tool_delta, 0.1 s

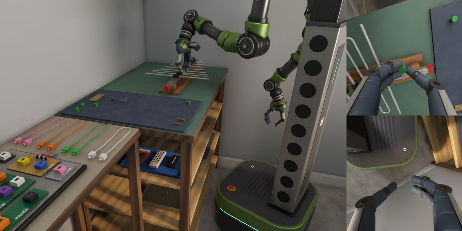R 598 706 1416, -9 99 8, -76 -12 64, 30, tips 0 -24 146, 12 23 147, -12 23 147. L 50 345 1270, 0 100 0, -61 0 -80, 5, tips 0 11 145, 12 -12 147, -12 -11 147. Base. Camera 1260, 0 42 91, 100 0 0

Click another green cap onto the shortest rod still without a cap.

R500500500500500500499t500500501 L461436500501500507495t500492497i500506498m500507497 B500500500
